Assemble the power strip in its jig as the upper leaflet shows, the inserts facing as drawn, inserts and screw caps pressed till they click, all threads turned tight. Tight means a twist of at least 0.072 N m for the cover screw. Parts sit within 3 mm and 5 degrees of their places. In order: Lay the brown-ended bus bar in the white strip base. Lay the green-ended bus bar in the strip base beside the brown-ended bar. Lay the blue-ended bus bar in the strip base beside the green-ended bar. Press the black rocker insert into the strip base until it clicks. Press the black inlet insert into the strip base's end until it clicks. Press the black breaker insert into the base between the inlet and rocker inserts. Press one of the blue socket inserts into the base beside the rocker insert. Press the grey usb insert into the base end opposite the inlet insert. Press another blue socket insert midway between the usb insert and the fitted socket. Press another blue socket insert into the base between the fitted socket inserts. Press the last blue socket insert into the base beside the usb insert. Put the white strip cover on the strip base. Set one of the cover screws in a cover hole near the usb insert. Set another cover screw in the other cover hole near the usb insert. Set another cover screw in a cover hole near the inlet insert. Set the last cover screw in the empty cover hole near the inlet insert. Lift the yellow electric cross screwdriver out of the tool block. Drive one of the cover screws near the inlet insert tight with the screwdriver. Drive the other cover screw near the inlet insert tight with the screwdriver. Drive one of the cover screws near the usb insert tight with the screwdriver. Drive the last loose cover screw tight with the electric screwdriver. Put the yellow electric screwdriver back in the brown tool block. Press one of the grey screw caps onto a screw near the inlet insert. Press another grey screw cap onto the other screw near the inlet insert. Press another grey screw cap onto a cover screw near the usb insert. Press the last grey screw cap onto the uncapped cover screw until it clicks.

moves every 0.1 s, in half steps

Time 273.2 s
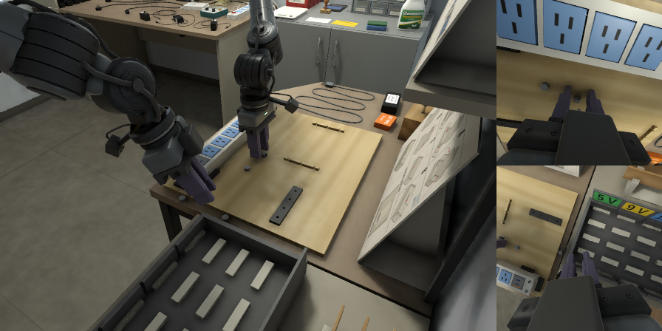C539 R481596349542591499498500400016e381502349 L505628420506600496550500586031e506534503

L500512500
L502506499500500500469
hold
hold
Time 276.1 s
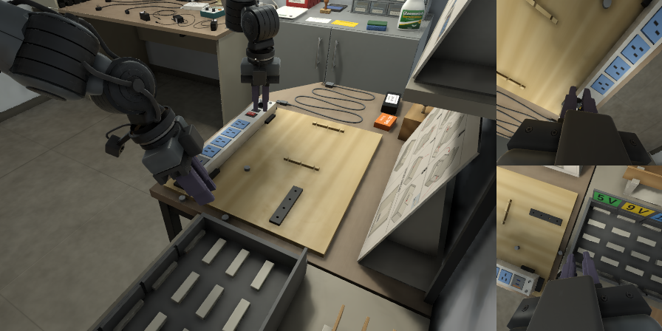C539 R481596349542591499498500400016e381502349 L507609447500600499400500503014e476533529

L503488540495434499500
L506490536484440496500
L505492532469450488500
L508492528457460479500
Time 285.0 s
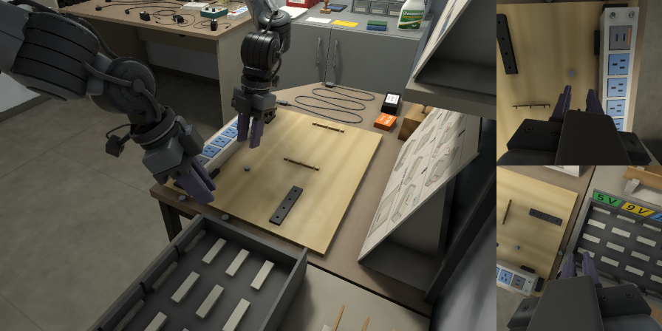C539 R481596349542591499498500400016e381502349 L497616413487598487432501573031e497536506

L496518451522546475500
L498522462517536478500
L500522477510522485500
L500516488503510493500
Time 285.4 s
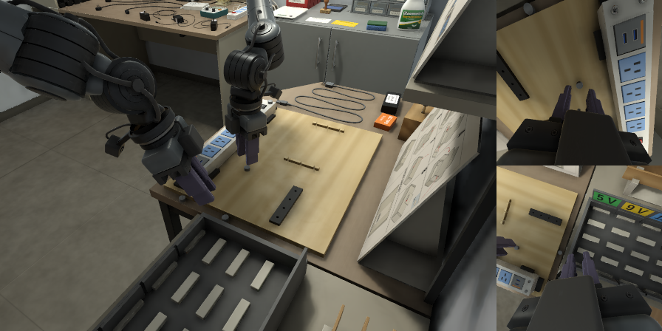C539 R481596349542591499498500400016e381502349 L497621406500600499450500587031e504533488

L501510497502504499500
L499504498
L499502498500500500500
hold
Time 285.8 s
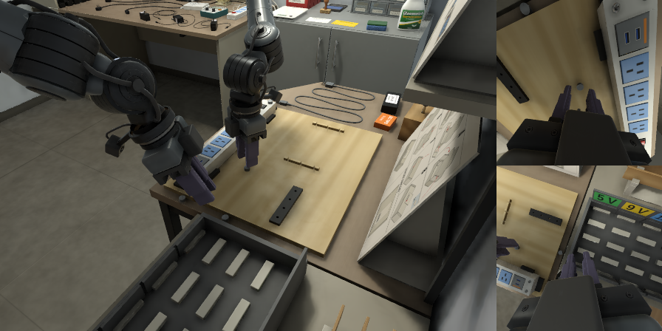C539 R481596349542591499498500400016e381502349 L497622406500600500451500587031e504532486

hold
L498502501
L496508500
L496516500
L497520499
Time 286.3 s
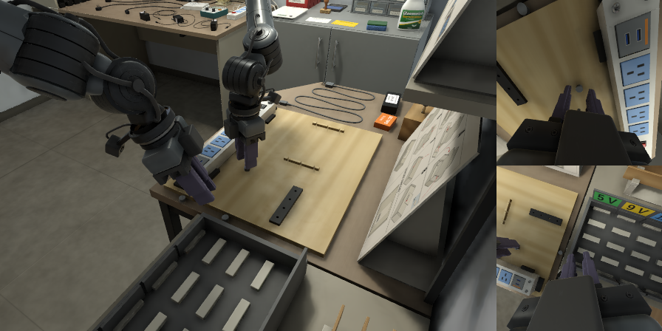C539 R481596349542591499498500400016e381502349 L496624406500600500451500587031e504532485

L498522501
L498520501
L500514500
L502510499500500500469
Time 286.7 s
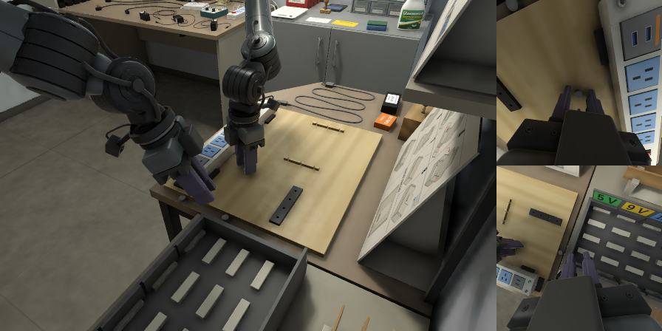C539 R481596349542591499498500400016e381502349 L496628406500600500451500587031e504531483

hold
hold
hold
hold
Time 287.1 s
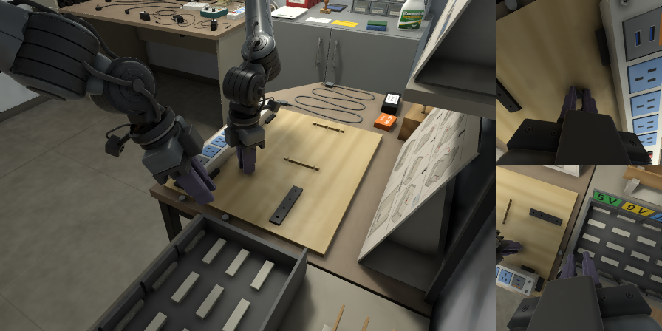C539 R481596349542591499498500400016e381502349 L496629406500600500451500587014e504531483

hold
hold
L500494500
L500484500
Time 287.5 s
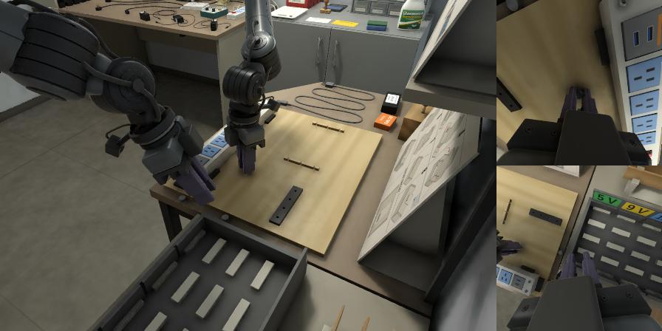C539 R481596349542591499498500400016e381502349 L496628406500600500451500587014e504531483

L500472500
L498462501500496500500
L501462509500486500500
L502468520500474500500
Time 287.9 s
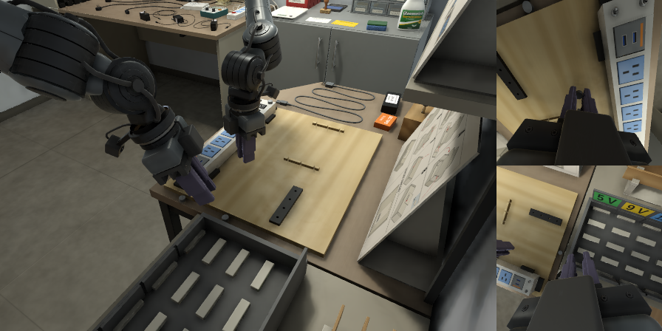C539 R481596349542591499498500400016e381502349 L496620407500600500445500584014e503533488

L505480532500456500500
L507490543500440500500
L507496550500430500500
L508500551500428500500
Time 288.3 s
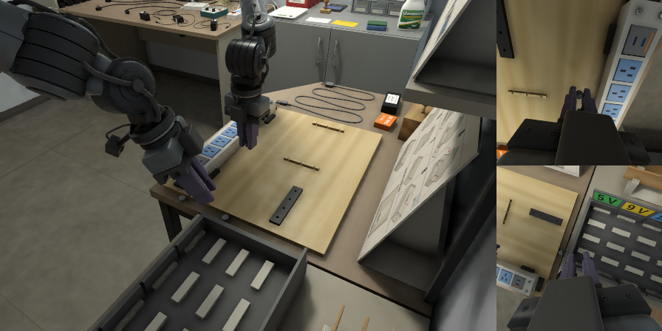C539 R481596349542591499498500400016e381502349 L498617417500600500413500550014e498536500

L507500550500428500500
L507498550502428499500
L507500550502428499500
L507500550500428500500
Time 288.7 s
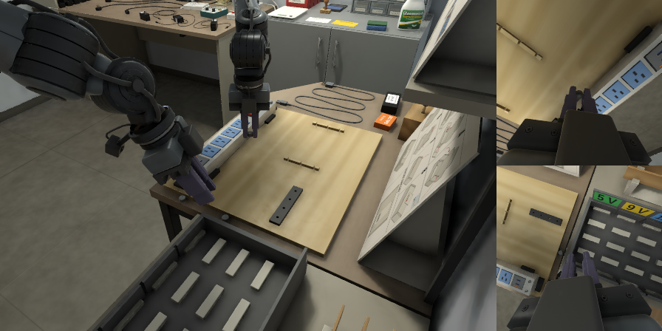C539 R481596349542591499498500400016e381502349 L499617428500600500400500496014e492536512

L509498550500426500500
L508500551500428500500
L507500550500428500500
L507500550500428500500
